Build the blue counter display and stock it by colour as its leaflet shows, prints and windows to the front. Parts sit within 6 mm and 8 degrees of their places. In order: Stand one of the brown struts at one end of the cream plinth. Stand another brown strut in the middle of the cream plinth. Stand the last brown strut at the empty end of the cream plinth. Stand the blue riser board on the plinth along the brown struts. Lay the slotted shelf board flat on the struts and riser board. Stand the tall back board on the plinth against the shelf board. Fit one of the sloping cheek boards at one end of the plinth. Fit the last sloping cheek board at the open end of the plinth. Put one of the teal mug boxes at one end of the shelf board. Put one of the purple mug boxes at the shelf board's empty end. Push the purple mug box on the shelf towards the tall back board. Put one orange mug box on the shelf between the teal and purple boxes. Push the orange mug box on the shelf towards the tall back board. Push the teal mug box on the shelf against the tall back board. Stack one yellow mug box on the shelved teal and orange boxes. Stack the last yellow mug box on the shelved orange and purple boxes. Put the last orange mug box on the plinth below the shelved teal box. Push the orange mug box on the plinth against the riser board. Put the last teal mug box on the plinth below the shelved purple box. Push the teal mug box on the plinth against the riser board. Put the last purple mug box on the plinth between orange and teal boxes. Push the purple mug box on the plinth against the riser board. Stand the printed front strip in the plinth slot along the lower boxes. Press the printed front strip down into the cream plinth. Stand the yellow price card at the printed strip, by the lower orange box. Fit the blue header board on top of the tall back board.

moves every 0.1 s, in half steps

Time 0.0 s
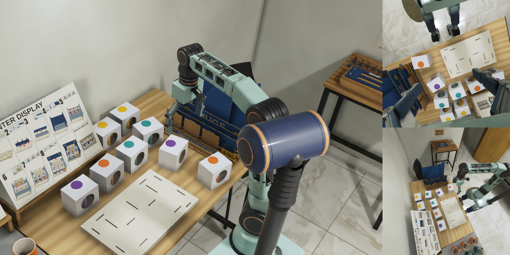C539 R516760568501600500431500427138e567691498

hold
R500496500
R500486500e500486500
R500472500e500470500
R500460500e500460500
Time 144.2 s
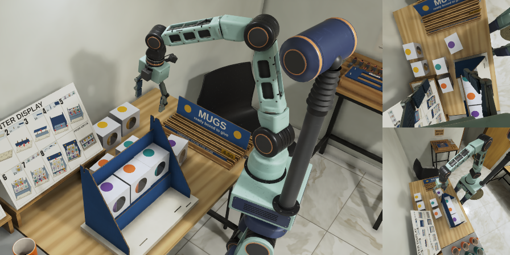C539 R483761602494599510581510442101e566662562

R461560611500502503500
R459574605501502504500
R457580601503504506500
R457582598503504506500
R457584595503502506500
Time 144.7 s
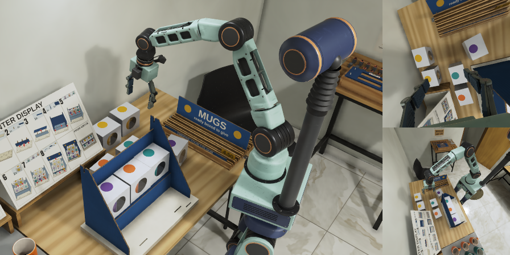C539 R472780629492599509579512440101e550675583

R457586598503504506500
R456584597503504506500
R456584594503502508500
R458586591
R460588589503502506500
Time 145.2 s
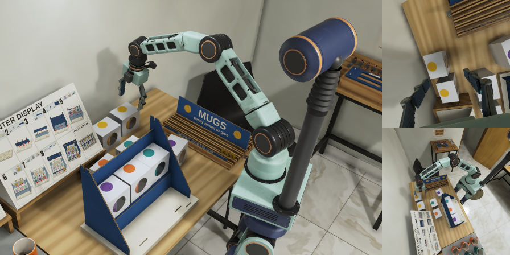C539 R460803655488599510577515439101e537699600

R465586572503504506500
R475578548
R485556524
R490538510
R496520504
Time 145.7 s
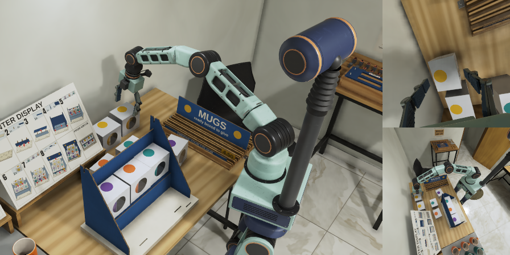C539 R455819664487599511576517437101e531720607

hold
hold
hold
R494516503
R490530504500498500500
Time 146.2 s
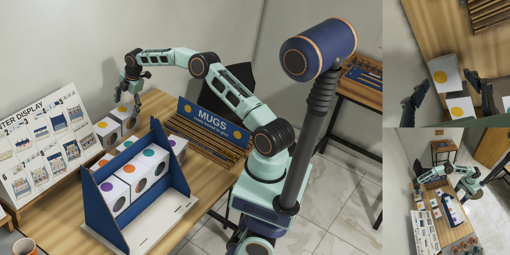C539 R455820665486598511576518438101e530722607

R490540504
R493538504
R496532504
R496526504
R499516501
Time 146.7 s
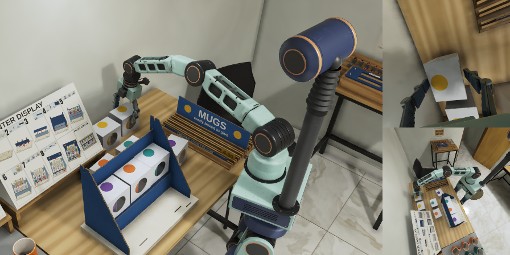C539 R453830666486598511577517438101e528731608

hold
hold
R501500501500500500483
R500500500
R500500500
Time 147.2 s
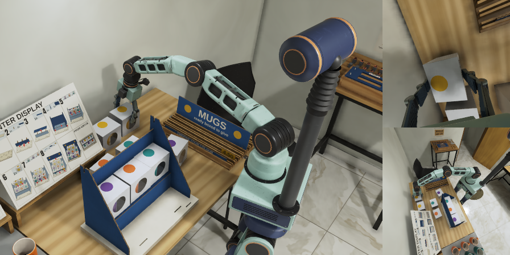C539 R453830666486598511577517438089e528731608

hold
hold
hold
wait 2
R500488500
R500478500
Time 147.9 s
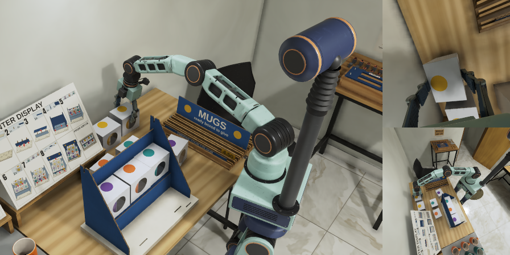C539 R453829666486598511577517438087e528730608

R499472501
R500476500
R500486500
R500494500
hold
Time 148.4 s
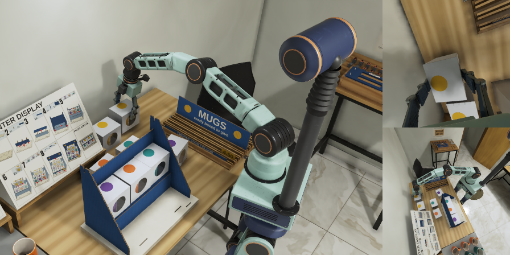C539 R453825666486598511577517438087e528728608

hold
hold
R506472497
R510442493501500499500
R521410481504498496500
R531400466506498494500
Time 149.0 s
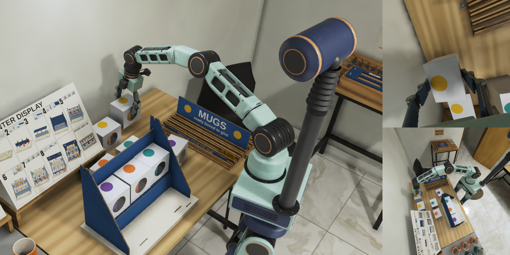C539 R454817665487598512577517438087e531717606

R531396449503498494500
R525398432501496496500
R515406422501498496500
R510410415499498496500
R508416409499498496500
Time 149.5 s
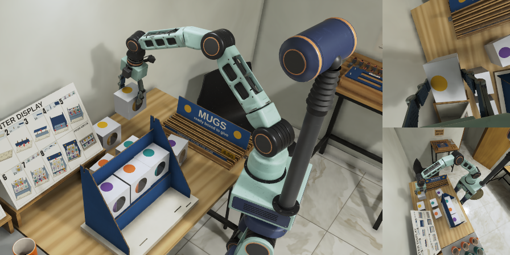C539 R461788646490598515579517441087e539690593

R506418408
R503418405499498499500
R503418405
R503420405497498497500
R503420405
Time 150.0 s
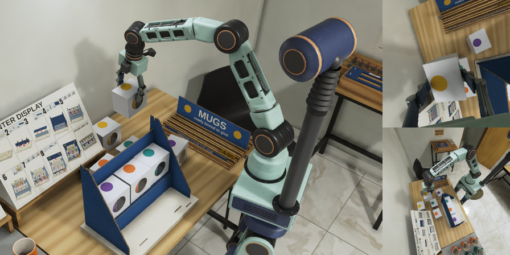C539 R463766621492599515580515442087e547674577

R503420405500498497500
R506420405500498497500
R510428401
R517440397497500500500
R529460391496500499500
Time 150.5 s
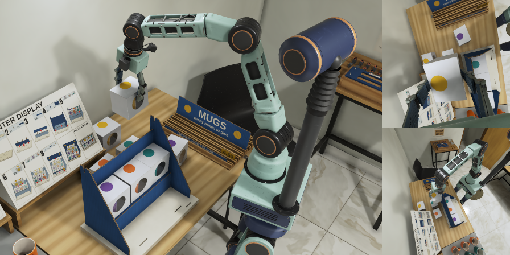C539 R466746594493599514580514442087e555665563

R538484386494500500500
R547512392496500501500
R553534400494500503500
R551556413494500503500
R543572427494500503500
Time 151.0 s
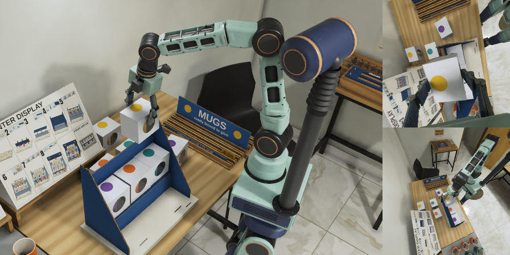C539 R479752566490599511580514442087e570659550

R526584447496500504500
R514584466499500504500
R504574484500500503500
R500558494500500503500
R500544500
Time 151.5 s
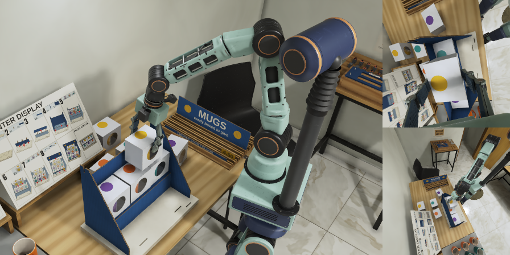C539 R483773558486599509579517441087e568659550

R500528500
R500514500
R500504500
hold
hold
R499500501
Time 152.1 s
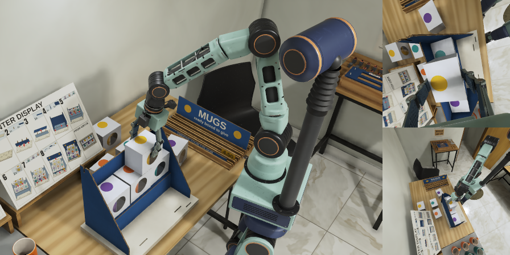C539 R483777558486599509579517442087e565660551

R497504503497498497500
R496506504
R496508504497500497500
R497508503497500497500
R499506501
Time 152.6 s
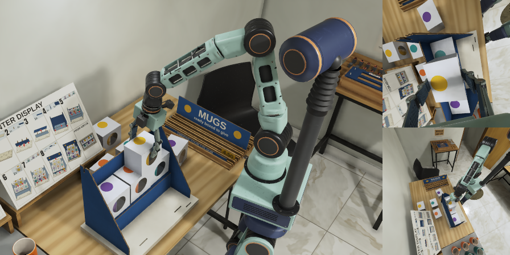C539 R482779559488599507580513442087e562661553

R500498500500500500500
hold
hold
hold
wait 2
R500498500500500500510
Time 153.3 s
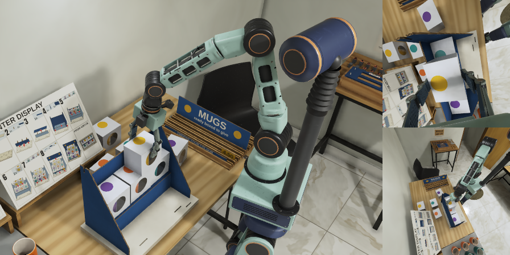C539 R482779559489599507580513442087e562661553

R501500499500500500508
hold
hold
hold
hold
R500478500
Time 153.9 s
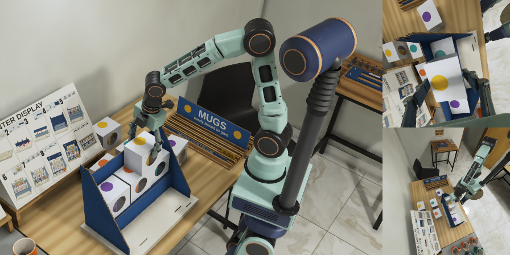C539 R482779558489599507580513442095e562661553

R500456500
R499448504
R493452513
R474458538500500497500
R454466567499500496505
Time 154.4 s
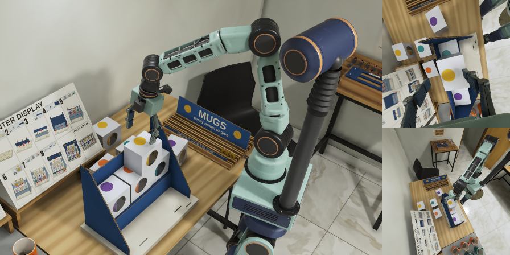C539 R478765564489599507580513442095e566660552

R437482593
R432500604497502497500
R433524608
R439548605
R444566600501502501500
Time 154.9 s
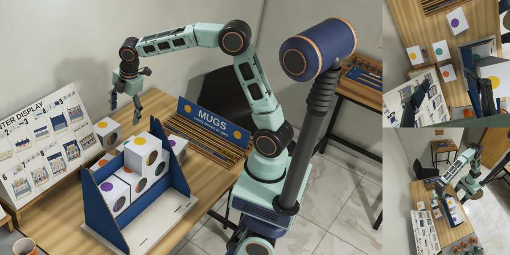C539 R460771592493600505580509441100e548670568

R450576594503502503500
R451584592
R451584590503502503500
R451584592
R451586592504502504500
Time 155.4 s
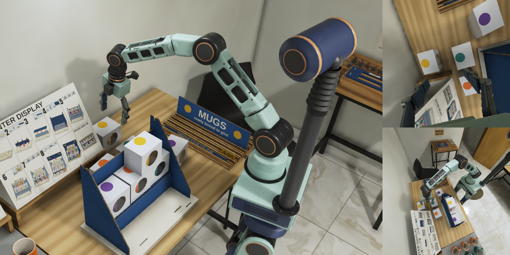C539 R447794617492600506579510440100e531690583

R453586588
R456584582
R464582565501502504500
R474578544
R485556521
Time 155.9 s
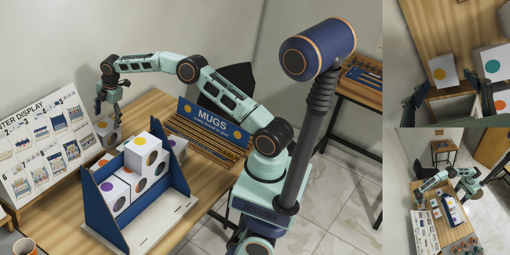C539 R438814634491599506579511439100e519718593

R490536507
R496518501
hold
hold
R499500499
hold
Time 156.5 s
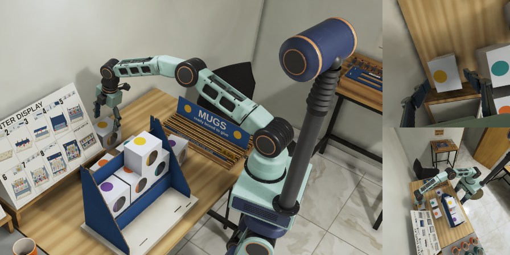C539 R437819635490599507578512439100e518722594

hold
R497512503
R493526504500498500500
R493536504
R494536503
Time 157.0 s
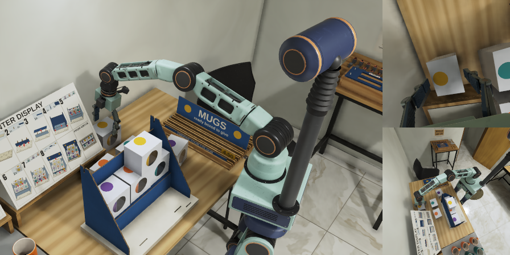C539 R435825636490599507579512440100e517727594

R499530501
R499522501
R499512501
hold
hold
R500500500500500500483
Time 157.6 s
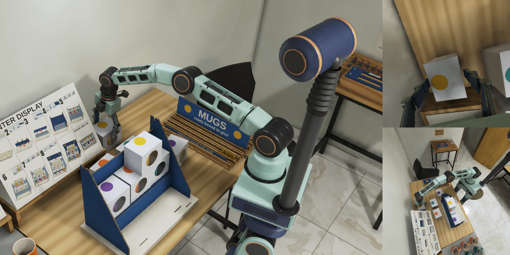C539 R435829636490599507579512440100e516730594

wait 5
R500500500500500500497
hold
hold
hold
hold
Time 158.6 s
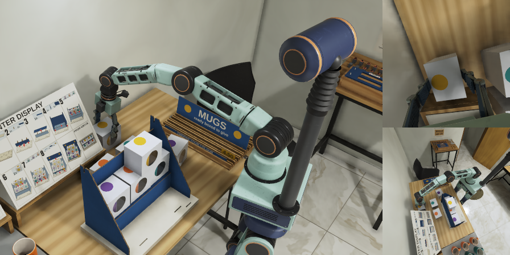C539 R435829636490599507579512440085e516730594

R500476500
R504448496
R517416483504500499500
R534398469504502496500
R545396460506502494500
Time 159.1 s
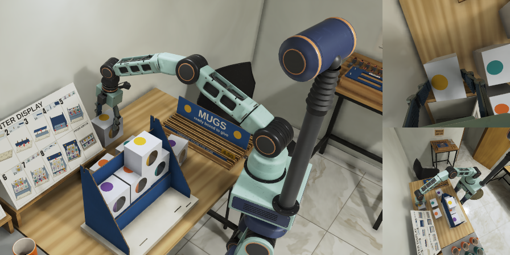C539 R439813633491599509579512440085e520714592

R553404454504502493500
R555406447504502493500
R550406443504502493500
R540408433504502493500
R530414423
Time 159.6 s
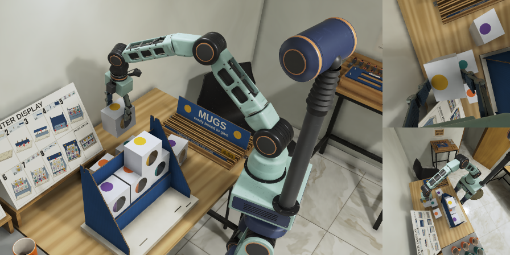C539 R452788618497599514578512439085e532687579

R519418415
R509420408499498499500
R500424405497498500500
R495426405
R495426402497498503500
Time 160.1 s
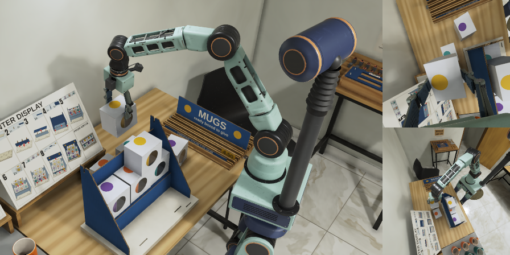C539 R455767594497599514578511439085e540674566

R493428401497498503500
R496432404497498503500
R498436400497498503500
R503446391496498501500
R507460390496498501500
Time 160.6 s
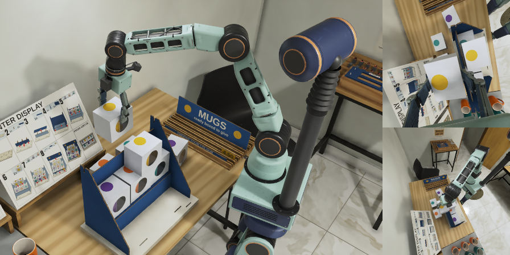C539 R454749566493599511579512440085e546668556

R513478390497498503500
R523494388496498501500
R526510402
R527526418497500500500
R526544442
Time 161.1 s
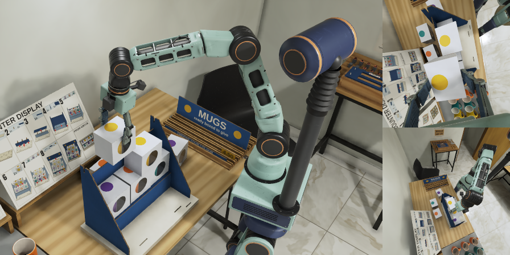C539 R460749538492599509580512441085e551665548

R525560457497498500500
R520572477
R515578493
R508572500500500500500
R504556501
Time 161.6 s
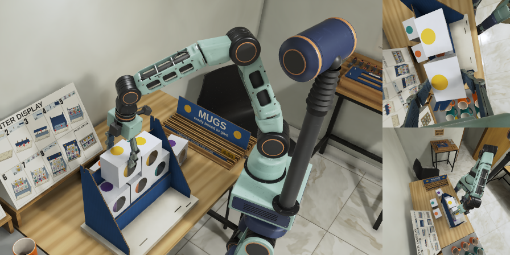C539 R465769532491599508580512441085e549665546

R501540501
R500526503
R500514500
hold
R500498500
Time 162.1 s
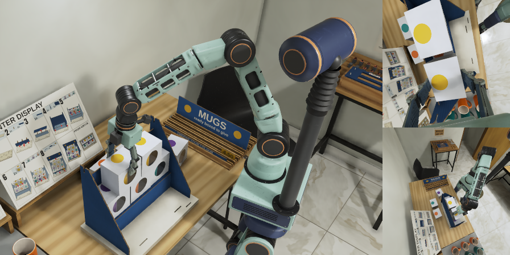C539 R465776533491599508580512441085e547667547

R501498501
hold
hold
R500498500
R499500504
R500500508
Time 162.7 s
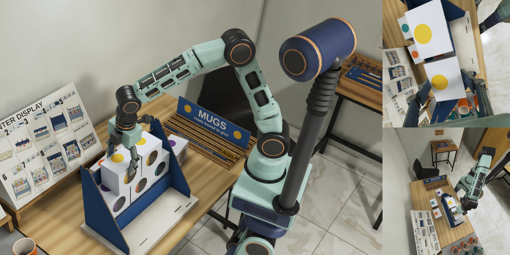C539 R465776533491599508580512441085e547667547

R500500511
R500500511
R501502507
R500506503
R500506500
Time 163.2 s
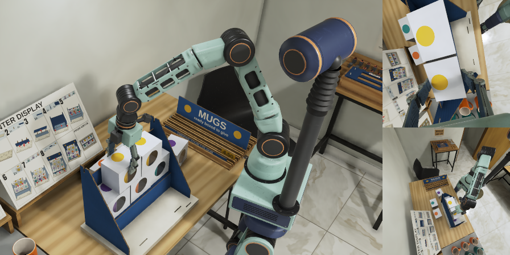C539 R465777535491599508580512441085e547667548

R500506500
R501504499
R500500500500500500508
hold
hold
